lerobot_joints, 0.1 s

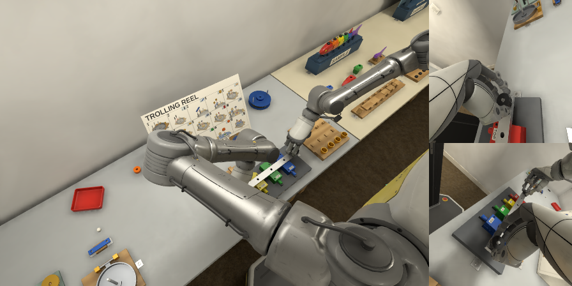R joints 53 66 -89 122 88 -33 -45, 436 -196 72, 0 0 -100, -16 99 0, 23, tips 15 30 133, 25 70 135, 6 68 135, -11 44 68. L joints 76 31 -107 113 92 -88 -140, 431 139 72, -1 0 -100, 53 -85 -1, 19, tips 15 -29 134, 33 -64 135, 6 -66 135, -12 -46 60. Torso joints 866. Base. Camera 157 421 952, 47 -35 -81, -60 -80 -1
{"right_j1.pos": 53.3, "right_j2.pos": 66.1, "right_j3.pos": -89.0, "right_j4.pos": 121.7, "right_j5.pos": 87.6, "right_j6.pos": -32.8, "right_j7.pos": -44.7, "right_grip.pos": 22, "right_thumb_x.pos": 15.2, "right_thumb_y.pos": 29.8, "right_thumb_z.pos": 133.4, "right_index_x.pos": 24.9, "right_index_y.pos": 70.0, "right_index_z.pos": 135.0, "right_middle_x.pos": 6.3, "right_middle_y.pos": 68.0, "right_middle_z.pos": 134.6, "right_ring_x.pos": -11.0, "right_ring_y.pos": 43.6, "right_ring_z.pos": 68.3, "left_j1.pos": 76.5, "left_j2.pos": 30.9, "left_j3.pos": -106.6, "left_j4.pos": 112.8, "left_j5.pos": 91.7, "left_j6.pos": -88.2, "left_j7.pos": -140.3, "left_grip.pos": 19, "left_thumb_x.pos": 15.1, "left_thumb_y.pos": -29.2, "left_thumb_z.pos": 133.5, "left_index_x.pos": 32.9, "left_index_y.pos": -63.8, "left_index_z.pos": 134.5, "left_middle_x.pos": 5.6, "left_middle_y.pos": -65.6, "left_middle_z.pos": 134.9, "left_ring_x.pos": -11.6, "left_ring_y.pos": -46.3, "left_ring_z.pos": 60.0, "t1.pos": 865.8, "forward.pos": 0.0, "left.pos": 0.0, "turn_left.pos": 0.0}

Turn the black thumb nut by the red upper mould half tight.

{"right_j1.pos": 47.9, "right_j2.pos": 67.8, "right_j3.pos": -87.4, "right_j4.pos": 124.6, "right_j5.pos": 70.0, "right_j6.pos": -28.7, "right_j7.pos": -23.1, "right_grip.pos": 8, "right_thumb_x.pos": 19.2, "right_thumb_y.pos": 68.5, "right_thumb_z.pos": 116.4, "right_index_x.pos": 22.1, "right_index_y.pos": 48.2, "right_index_z.pos": 127.1, "right_middle_x.pos": 5.6, "right_middle_y.pos": 47.4, "right_middle_z.pos": 125.0, "right_ring_x.pos": -11.0, "right_ring_y.pos": 43.6, "right_ring_z.pos": 66.0, "left_j1.pos": 76.6, "left_j2.pos": 31.0, "left_j3.pos": -106.8, "left_j4.pos": 113.0, "left_j5.pos": 90.9, "left_j6.pos": -88.1, "left_j7.pos": -140.6, "left_grip.pos": 4, "left_thumb_x.pos": 15.1, "left_thumb_y.pos": -69.2, "left_thumb_z.pos": 116.5, "left_index_x.pos": 22.0, "left_index_y.pos": -42.0, "left_index_z.pos": 124.4, "left_middle_x.pos": 6.0, "left_middle_y.pos": -50.4, "left_middle_z.pos": 127.8, "left_ring_x.pos": -11.6, "left_ring_y.pos": -46.3, "left_ring_z.pos": 59.9, "t1.pos": 865.9, "forward.pos": 0.0, "left.pos": -0.1, "turn_left.pos": 0.0}
